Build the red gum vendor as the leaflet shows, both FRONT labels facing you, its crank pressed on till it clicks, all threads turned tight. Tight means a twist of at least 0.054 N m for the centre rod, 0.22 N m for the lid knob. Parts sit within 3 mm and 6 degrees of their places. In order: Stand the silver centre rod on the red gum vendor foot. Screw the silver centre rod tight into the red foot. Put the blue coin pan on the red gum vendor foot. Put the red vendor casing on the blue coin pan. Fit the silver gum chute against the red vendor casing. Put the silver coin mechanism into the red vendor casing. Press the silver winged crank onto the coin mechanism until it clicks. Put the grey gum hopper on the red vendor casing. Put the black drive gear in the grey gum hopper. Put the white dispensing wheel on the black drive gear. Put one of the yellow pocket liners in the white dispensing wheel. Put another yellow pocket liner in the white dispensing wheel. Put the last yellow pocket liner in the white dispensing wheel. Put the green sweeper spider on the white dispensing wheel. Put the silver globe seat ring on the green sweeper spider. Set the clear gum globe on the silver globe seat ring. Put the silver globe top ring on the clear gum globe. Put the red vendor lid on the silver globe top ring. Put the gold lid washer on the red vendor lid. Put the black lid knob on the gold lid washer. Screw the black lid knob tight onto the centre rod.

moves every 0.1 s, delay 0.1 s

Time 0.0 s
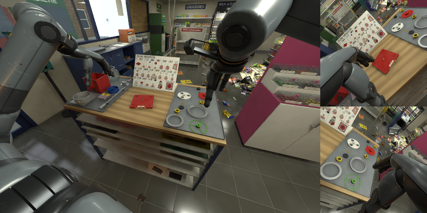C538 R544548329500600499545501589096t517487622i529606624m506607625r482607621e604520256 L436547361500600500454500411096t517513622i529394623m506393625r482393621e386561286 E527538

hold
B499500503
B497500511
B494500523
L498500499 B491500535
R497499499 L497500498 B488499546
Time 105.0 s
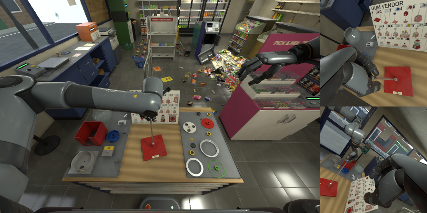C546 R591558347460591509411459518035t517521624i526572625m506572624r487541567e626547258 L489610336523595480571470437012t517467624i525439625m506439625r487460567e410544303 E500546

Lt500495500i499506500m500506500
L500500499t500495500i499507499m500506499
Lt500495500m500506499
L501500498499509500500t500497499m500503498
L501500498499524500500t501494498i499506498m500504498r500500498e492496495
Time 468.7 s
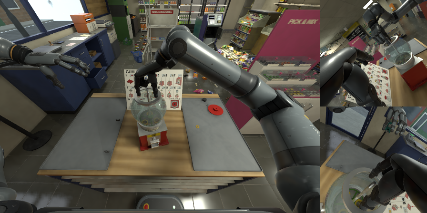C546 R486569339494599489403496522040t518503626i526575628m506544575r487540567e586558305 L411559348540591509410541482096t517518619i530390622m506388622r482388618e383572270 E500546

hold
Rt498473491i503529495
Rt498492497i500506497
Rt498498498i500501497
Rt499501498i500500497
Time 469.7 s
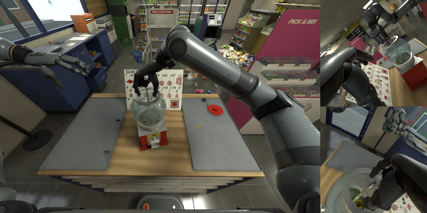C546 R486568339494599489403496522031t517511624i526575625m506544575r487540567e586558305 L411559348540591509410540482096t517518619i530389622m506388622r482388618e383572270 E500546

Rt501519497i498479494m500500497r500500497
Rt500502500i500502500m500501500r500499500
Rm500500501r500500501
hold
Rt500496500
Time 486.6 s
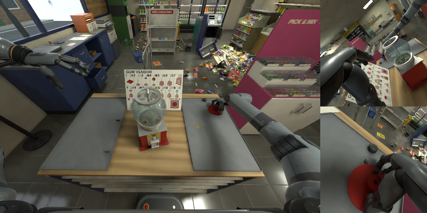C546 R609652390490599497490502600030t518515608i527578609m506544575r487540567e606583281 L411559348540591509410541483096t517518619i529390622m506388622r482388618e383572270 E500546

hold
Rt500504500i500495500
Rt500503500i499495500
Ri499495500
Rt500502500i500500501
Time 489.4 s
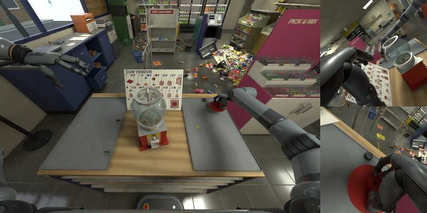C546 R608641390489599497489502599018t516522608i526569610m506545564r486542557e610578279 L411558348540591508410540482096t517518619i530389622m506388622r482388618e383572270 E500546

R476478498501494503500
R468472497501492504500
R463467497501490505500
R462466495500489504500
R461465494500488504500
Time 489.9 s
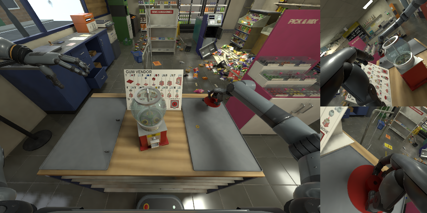C546 R592627388483598497475499597018t516522608i526569610m506545564r486542557e612575278 L411558348540591508410540482096t517518619i530389622m506388622r482388618e383572270 E500546

R462466493501489504500
R463466491501489504500 Li500499499
R464466489500488503500e501490504
R463465488500487503500e500488506
R463465487500487502500 Li500496498
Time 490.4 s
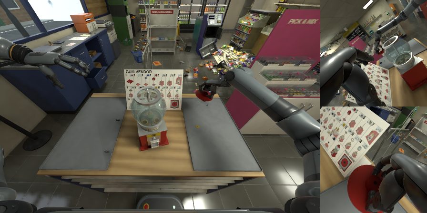C546 R570608384478597494454495589018t516522608i526569610m506545564r486542557e613571279 L411558348540591508410540482096t517518619i529392622m506388622r482388618e383572270 E500546

R462465486501486502500
R462465484501486502500
R463465483501486501500
R464465482501486500500
R465465480501485499500t503510497
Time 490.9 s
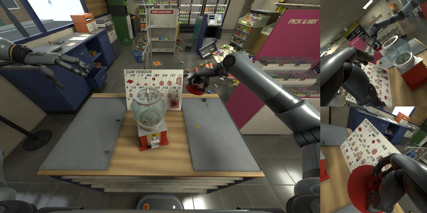C546 R550589375478597490433492574018t516522608i526569610m506545564r486542557e612566283 L411558348540591508410540482096t517518619i529391622m506388622r482388618e383572270 E500546

R464465478501485499500
R465466478501485498500
R466466476501484497500
R467467475501484497500
R467468474502484496500
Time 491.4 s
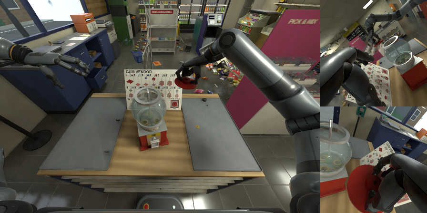C546 R531570362486598488414494551018t517522608i526569610m506545564r486542557e607561290 L411558348540591508410540482096t517518619i529391622m506388622r482388618e383572270 E500546

R467469473502484496500
R467474473501486496500
R468480476501490496500e485486513
R465486478501493498500e486488511
R463493480501496499500e484495511
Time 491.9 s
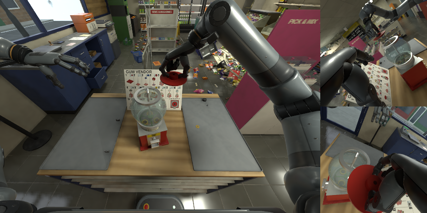C546 R512557348497599489404500527018t517522608i526569610m506545564r486542557e598553299 L411558348540591508410540482096t517518619i529391622m506388622r482388618e383572270 E500546

R462497481e483496511
R462500482e481499511
R466501485e484498509
R471501487e487497507
R481500491e490499505
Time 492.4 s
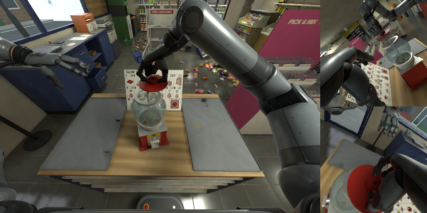C546 R492556339498599489403501525018t517522608i526569610m506545564r486542557e589551305 L411559348540591508410541482096t517518619i529391622m506388622r482388618e383572270 E500546

R489499495
R496500497
R499500499
hold
hold
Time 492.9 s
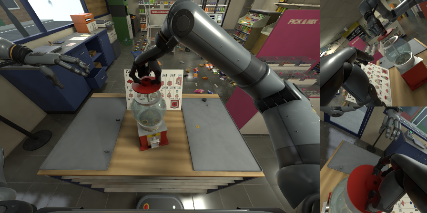C546 R488556337498599489403500525018t517522608i526569610m506545564r486542557e585551306 L411558348540591509410540482096t517518619i529391622m506388622r482388618e383572270 E500546

R500502500
R501506500
R501509500
R501511500
R501510500
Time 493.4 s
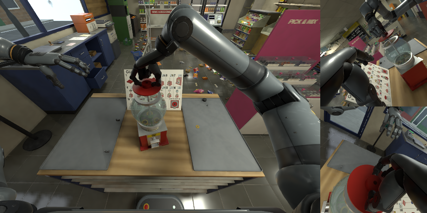C546 R488559337498599489403500525018t517522608i526569610m506545564r486542557e586552306 L411558348540591508410541482096t517518619i529391622m506388622r482388618e383572270 E500546

R501507500
R500503499
hold
hold
hold
R500501500500500501500
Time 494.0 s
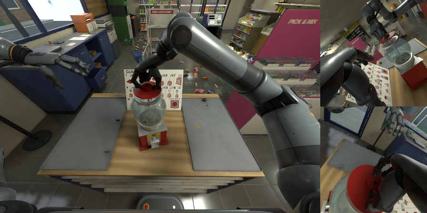C546 R488562337498599489403500525018t517522608i526569610m506545564r486542557e586554305 L411558348540591509410541482096t517518619i529390622m506388622r482388618e383572270 E500546

R500504500
R501507500
R501509500
R500508500
R500505500
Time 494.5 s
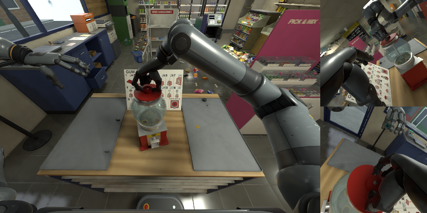C546 R488566337497599489403500525018t517522608i526569610m506545564r486542557e587556305 L411558348540591508410541482096t517518619i529390622m506388622r482388618e383572270 E500546

R500503499
hold
R500499500
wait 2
R500499500
R499499501
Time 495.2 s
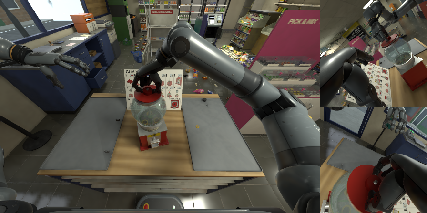C546 R488567337497599489403500525018t517522608i526569610m506545564r486542557e588557305 L411558348540591508410541482096t517518619i529390622m506388622r482388618e383572270 E500546

hold
Rt500509498i499489495
hold
hold
R499503500501500500500
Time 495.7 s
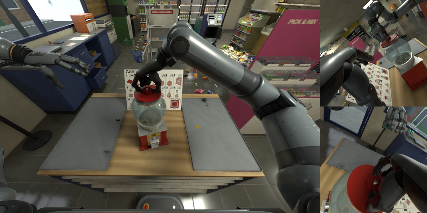C546 R488567337497599489403500525018t517522608i526568610m506545564r486542557e587557305 L411558348540591509410540483096t517518619i529390622m506388622r482388618e383572270 E500546

R499506501501500499500
hold
hold
hold
R500503501501500501500
R499504501
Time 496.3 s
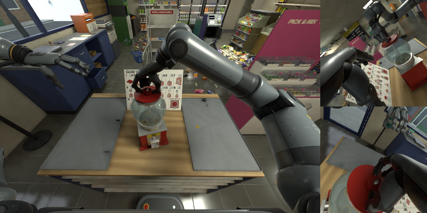C546 R487568338498599490403500525018t517522608i526568610m506545564r486542557e587557305 L411558348540591509410540483096t517518619i530390622m506388622r482388618e383572270 E500546

R499504501501500501500
hold
hold
R499504502
hold
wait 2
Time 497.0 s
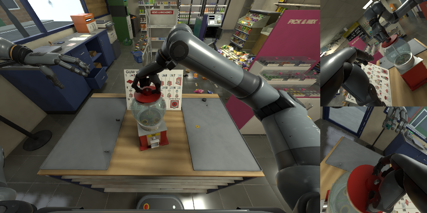C546 R487568338496600492403499525018t517522608i526568610m506545564r486542557e587558305 L411558348540591509410540483096t517518619i530389622m506388622r482388618e383572270 E500546

R498504501
Li500498499
R499504501
hold
R500504501
hold
hold
R499504501
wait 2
R499504501501500501500
R499504502502500502500
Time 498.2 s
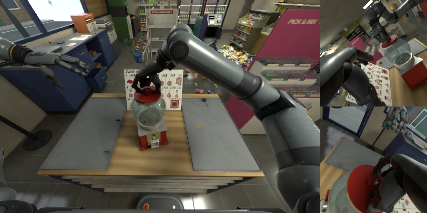C546 R487568338496600492403499525018t517522608i526568610m506545564r486542557e587558305 L411558348540591509410540483096t517518619i530390622m506388622r482388618e383572270 E500546

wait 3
R499504502500500501500
hold
R498504502
hold
hold
R498504501
hold
R499504501
R500504501 Li500499499
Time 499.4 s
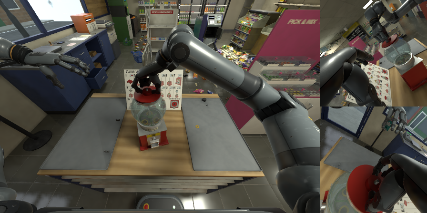C546 R487568338495600494403497525018t517522608i526568610m506545564r486542557e588558304 L411558348540591509410540483096t517518619i530389621m506388622r482388618e383572270 E500546

R500504502
R499504502
Li500496498
hold
hold
R498500502
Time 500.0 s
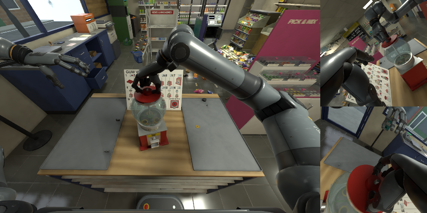C546 R487568338495600494403497525018t517522608i526568610m506545564r486542557e588558304 L411558348540591509410540483096t517518619i529391622m506388622r482388618e383572270 E500546

R498497502
R499497501
hold
R499498501t502510497i499490494
hold
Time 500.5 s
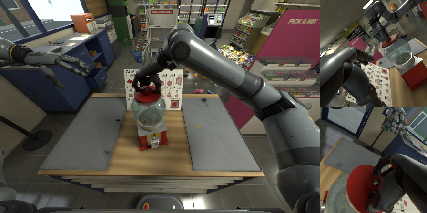C546 R487568337495600494403497525019t517521609i526568610m506545564r486542557e588558304 L411558348540591509410540482096t517518619i529391622m506388622r482388618e383572270 E500546

hold
R499498501502500499500
R498497501503500498500
hold
hold
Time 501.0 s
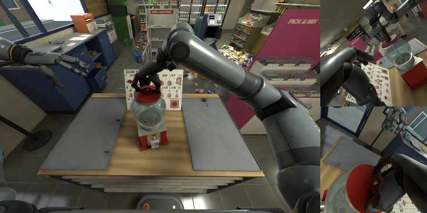C546 R487567338496600496403497525019t518521609i526568609m506545564r486542557e588557304 L411558348540591509410540483096t517518619i529391622m506388622r482388618e383572270 E500546

hold
R499501501501500499500
R498503501502500498500
R498503501502500498500
hold
